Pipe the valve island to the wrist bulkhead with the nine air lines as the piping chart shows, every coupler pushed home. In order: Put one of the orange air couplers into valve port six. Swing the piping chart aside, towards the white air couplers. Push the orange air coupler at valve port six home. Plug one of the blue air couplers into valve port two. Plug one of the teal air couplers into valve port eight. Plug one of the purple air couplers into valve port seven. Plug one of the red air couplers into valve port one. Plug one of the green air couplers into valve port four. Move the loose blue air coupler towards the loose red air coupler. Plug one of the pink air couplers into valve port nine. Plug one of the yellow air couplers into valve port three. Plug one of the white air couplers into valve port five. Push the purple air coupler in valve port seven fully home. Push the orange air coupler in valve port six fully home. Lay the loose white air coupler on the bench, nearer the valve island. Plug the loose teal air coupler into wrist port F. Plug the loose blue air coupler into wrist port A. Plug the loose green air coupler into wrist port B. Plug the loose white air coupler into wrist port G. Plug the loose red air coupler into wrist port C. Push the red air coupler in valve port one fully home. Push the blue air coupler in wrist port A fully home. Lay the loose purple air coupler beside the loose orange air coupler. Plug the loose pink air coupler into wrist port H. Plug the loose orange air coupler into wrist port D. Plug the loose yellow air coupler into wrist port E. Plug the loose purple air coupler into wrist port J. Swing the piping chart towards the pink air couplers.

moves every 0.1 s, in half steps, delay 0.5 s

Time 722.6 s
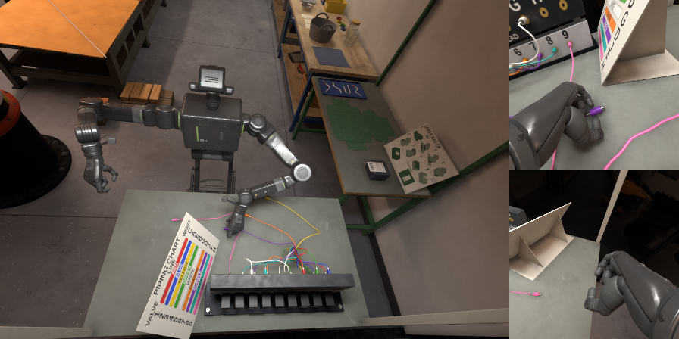C554 R390724371536593495487500401014t517526606i517568608m507543574r490540566l478539560e342711461 L511804362464593496489500599012t517473607i517434608m506457574r490459566l479461559e595733415

Li500501500
Lt501495497i501505496m500500499r500500499l500500499
L502502500t501490494i502511493m500500497r500500497l500500498
L502500500t502488493i503513492l501500497
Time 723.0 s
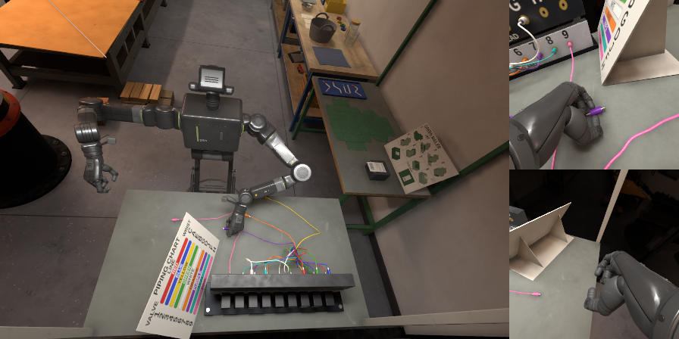C554 R390724371536593495487500401014t517526606i517568608m507543574r490540566l478539560e342711461 L511804362464593496489500599005t517469607i518441608m506457574r490459566l479461559e595733415

L502494500t501493497i502508496m500500497r500500497l501499497
L502488500t500496498i501506497m500500497r500500497
L500480500t500496498m500500497l501499498
L500472500m500500497r500499497l500499498
